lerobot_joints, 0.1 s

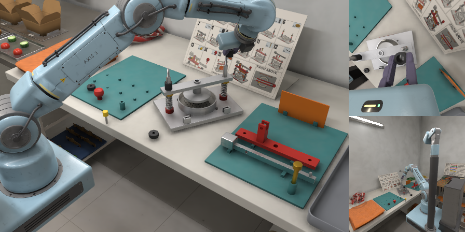R joints 27 52 -9 54 14 96 49, 687 -239 1061, 28 50 -82, 86 -50 -1, 22. Torso joints 533. Base. Camera -251 -755 1580, 63 51 -59, 62 -78 -2
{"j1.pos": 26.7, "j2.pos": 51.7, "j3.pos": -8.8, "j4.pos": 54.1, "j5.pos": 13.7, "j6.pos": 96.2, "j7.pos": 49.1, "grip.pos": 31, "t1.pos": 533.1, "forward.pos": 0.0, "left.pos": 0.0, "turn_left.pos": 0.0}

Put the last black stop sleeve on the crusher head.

{"j1.pos": 25.9, "j2.pos": 51.6, "j3.pos": -8.4, "j4.pos": 55.4, "j5.pos": 15.8, "j6.pos": 93.9, "j7.pos": 49.6, "grip.pos": 0, "t1.pos": 533.0, "forward.pos": 0.0, "left.pos": 0.0, "turn_left.pos": 0.0}
